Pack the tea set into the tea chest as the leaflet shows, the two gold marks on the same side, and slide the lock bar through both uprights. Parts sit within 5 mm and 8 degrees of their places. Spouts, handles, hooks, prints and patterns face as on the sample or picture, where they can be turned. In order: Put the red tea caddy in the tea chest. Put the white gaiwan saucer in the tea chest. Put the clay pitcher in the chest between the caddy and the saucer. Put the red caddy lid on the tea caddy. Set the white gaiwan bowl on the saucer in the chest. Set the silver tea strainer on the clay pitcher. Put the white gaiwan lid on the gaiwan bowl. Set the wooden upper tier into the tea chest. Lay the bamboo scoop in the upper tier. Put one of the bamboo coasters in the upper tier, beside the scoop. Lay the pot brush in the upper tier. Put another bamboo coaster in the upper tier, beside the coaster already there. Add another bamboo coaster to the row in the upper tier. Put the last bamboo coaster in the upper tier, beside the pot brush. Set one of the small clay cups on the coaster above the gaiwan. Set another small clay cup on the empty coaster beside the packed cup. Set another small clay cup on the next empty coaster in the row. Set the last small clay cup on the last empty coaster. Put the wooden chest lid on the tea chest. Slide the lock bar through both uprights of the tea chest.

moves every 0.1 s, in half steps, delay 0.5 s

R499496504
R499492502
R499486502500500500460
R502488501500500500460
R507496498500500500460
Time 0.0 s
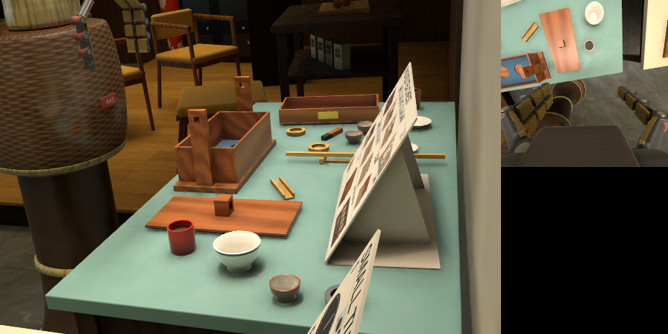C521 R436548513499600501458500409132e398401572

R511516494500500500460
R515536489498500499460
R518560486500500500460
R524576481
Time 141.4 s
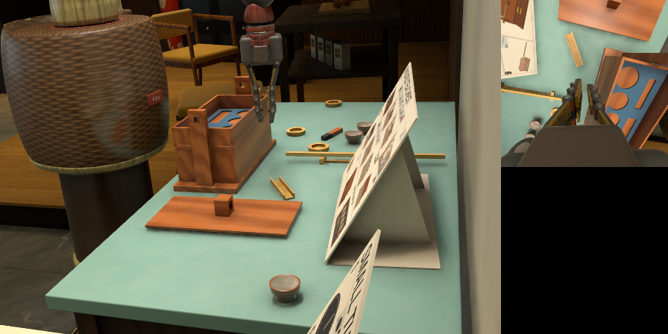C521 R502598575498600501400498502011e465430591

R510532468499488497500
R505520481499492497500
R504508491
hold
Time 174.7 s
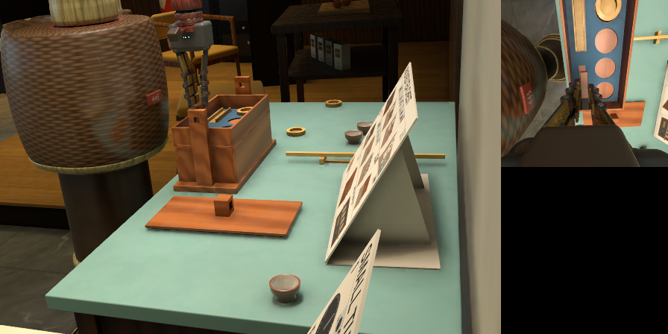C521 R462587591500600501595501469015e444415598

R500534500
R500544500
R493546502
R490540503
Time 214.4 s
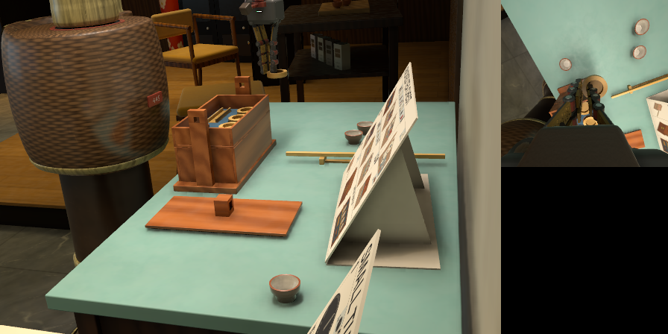C521 R506582644500600501581500441009e455422631

R441506396497490501500
R441510396497490501500
R441512396497490501500
R443514399497488501500
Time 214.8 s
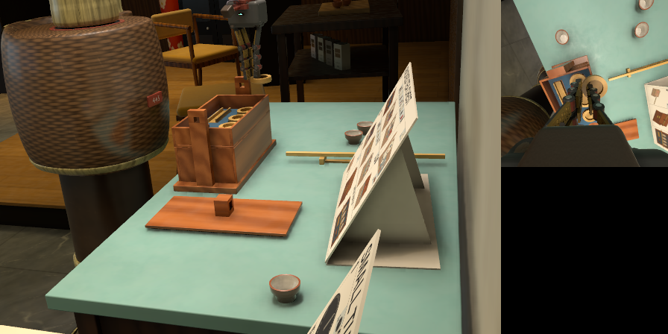C521 R494581624501600501585500448009e448417620

R445514404496490499500
R452512417496492499500
R460510436497494501500
R475508454497494501500
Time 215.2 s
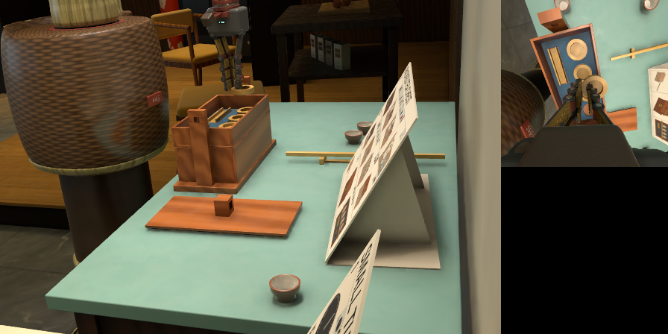C521 R482583603500600501589500454009e444416608

R484504470
hold
R496498494
hold
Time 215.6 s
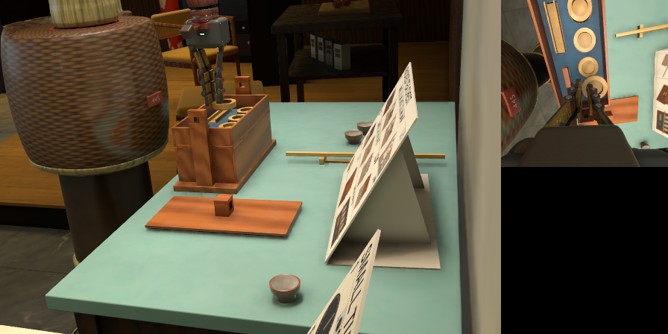C521 R471586585501600501592500460009e441417597

hold
hold
hold
R498498499
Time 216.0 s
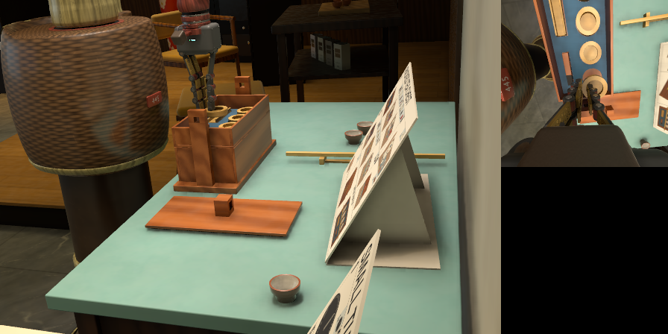C521 R468587579501600501593500463009e440418593

R500500500
hold
hold
hold
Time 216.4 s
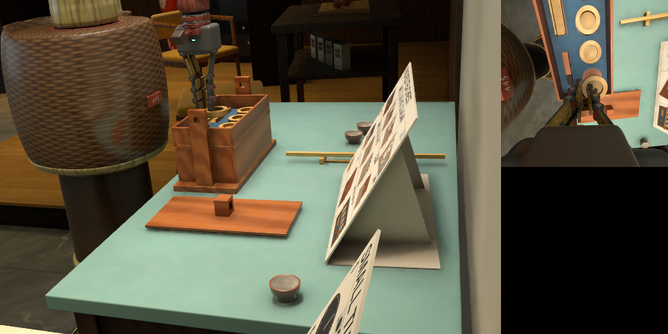C521 R468587578500600500593500463009e440418593

R496496500
hold
hold
hold
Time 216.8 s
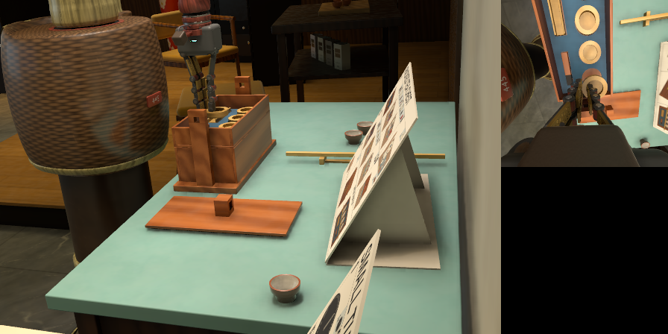C521 R468588578500600500593500463009e441419593

R498504499
R500514500499500502500
R499530502
R501542503499500502500
R499546502
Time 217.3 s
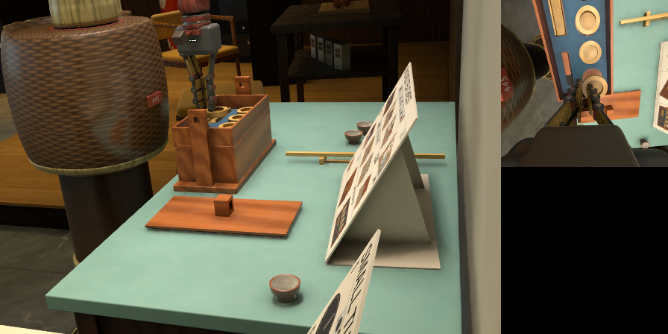C521 R468588579500600500593500463009e440418593

R497542501
R496530500
R496522499
R496516499
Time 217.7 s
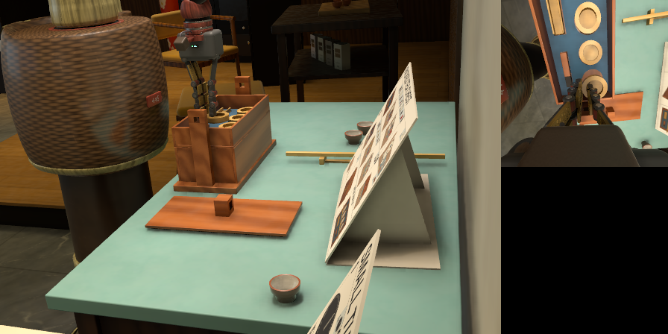C521 R468592579499600500593501463009e443421592

R498512499e506518496
Re503510499
R497500501
hold
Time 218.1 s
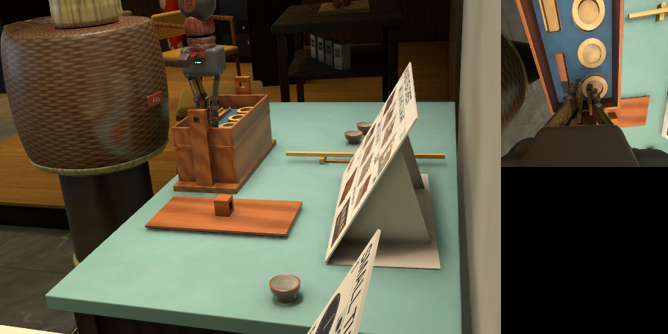C521 R468600579499600500593501463009e449428589

hold
R498500499
R498500499500500500510
hold
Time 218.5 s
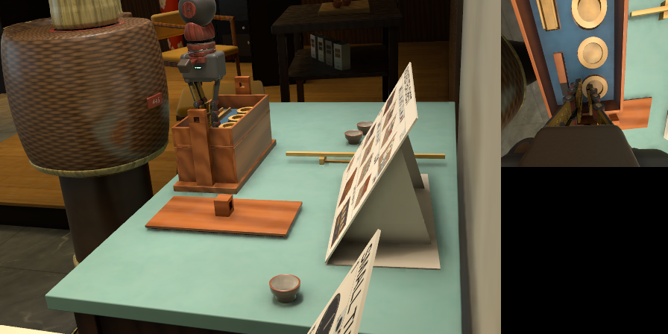C521 R468603579499600500593501463009e450431589

hold
hold
hold
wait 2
R496488499
